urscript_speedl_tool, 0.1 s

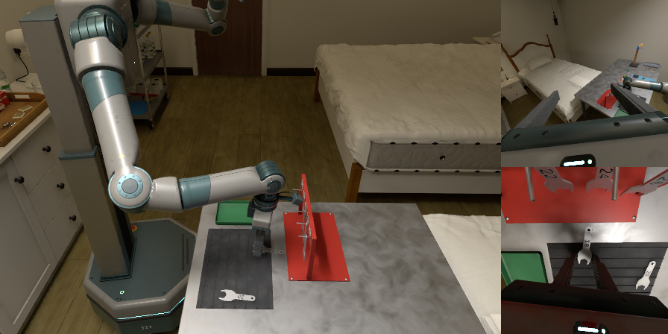R 23 816 761, -9 100 1, -17 0 -98, 41. L 21 223 1337, 63 35 -70, -73 -4 -68, 128. Camera 833, 0 57 82, 100 0 0

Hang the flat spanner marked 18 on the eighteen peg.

speedl(in_tool([0.000, 0.000, 0.000, 0.00, 0.00, 0.00]), a=5) # right
rq_move(173) # right
speedl(in_tool([0.000, 0.000, 0.000, 0.00, 0.00, 0.00]), a=5) # left
rq_move(0) # left
